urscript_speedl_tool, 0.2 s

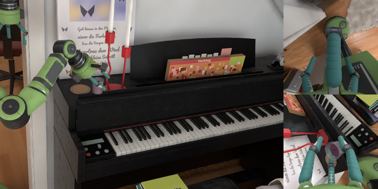R -85 626 1214, 57 71 42, 23 35 -91, 48. L -477 553 1334, 0 100 0, 43 0 -90, 102. Camera 1667, 6 48 88, 99 -12 0

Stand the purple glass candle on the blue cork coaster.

speedl(in_tool([-0.124, -0.197, 0.010, 0.10, -0.05, -0.11]), a=5) # right
rq_move(158) # right
speedl(in_tool([0.000, 0.000, 0.000, 0.00, 0.00, 0.00]), a=5) # left
rq_move(0) # left
